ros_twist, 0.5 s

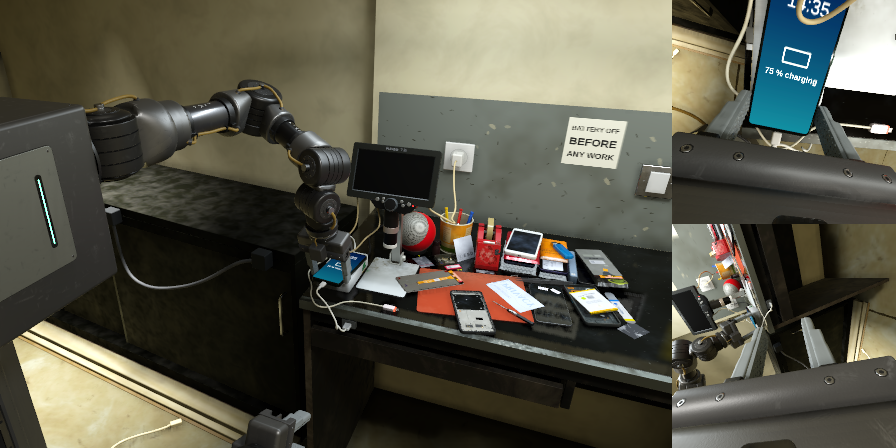R 459 138 804, 4 91 -41, -2 -41 -91, 40. L 324 598 799, 2 28 -96, 100 -10 0, 74. Camera 712 -356 1400, -33 84 -42, 93 37 0

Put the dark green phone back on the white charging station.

right_twist: {linear: {x: 0.000, y: 0.000, z: 0.000}, angular: {x: 0.00, y: 0.00, z: 0.00}}
right_gripper: {position: 0.040}
left_twist: {linear: {x: 0.000, y: 0.001, z: -0.001}, angular: {x: -0.01, y: 0.00, z: 0.00}}
left_gripper: {position: 0.086}
